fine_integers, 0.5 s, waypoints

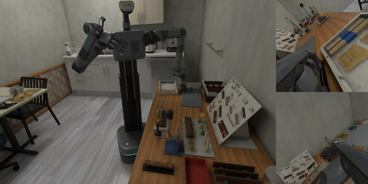R 513 -101 548, -6 83 -55, 100 6 -2, 96, tips 17 -13 122, 29 106 123, 6 107 125, -18 107 121. L 175 478 2, 5 2 -100, -93 37 -4, 26, tips 17 -17 108, 27 -75 109, 6 -44 75, -13 -41 66. Base. Camera 1488 -211 662, -90 17 -41, 21 98 -6
51259,-10068,54770,-15737,-16508,-8227,9600,1683,-1273,12192,2906,10597,12349,560,10700,12461,-1797,10680,12108,17463,47760,165,-17372,25551,-167,2628,1672,-1677,10770,2658,-7534,10896,560,-4376,7505,-1313,-4052,6648,0,0,0

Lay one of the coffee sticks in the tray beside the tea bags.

51315,-10043,54741,-15737,-16504,-8219,9600,1682,-1267,12195,2905,10594,12350,560,10697,12462,-1797,10676,12109,23457,44289,78,-17364,25534,-231,2537,1786,-1803,10775,2655,-7528,10941,560,-4377,7516,-1322,-4051,6658,4,1,-4
